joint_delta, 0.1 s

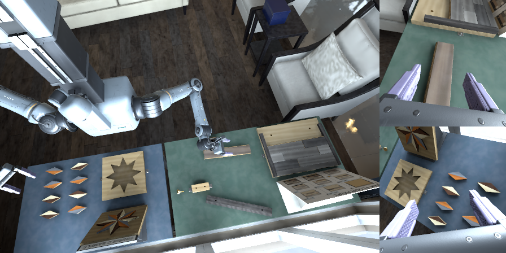R joints 49 134 -50 131 -40 44 -90, 293 -436 342, 35 45 -82, 56 -80 -20, 94. L joints -55 43 35 125 -6 -85 -78, 224 657 100, 4 79 -62, 100 -5 0, 79. Torso joints 433. Base. Camera 582 383 1331, -41 4 -91, 17 98 -4

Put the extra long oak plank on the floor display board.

L478555447465524520563500 B500500500
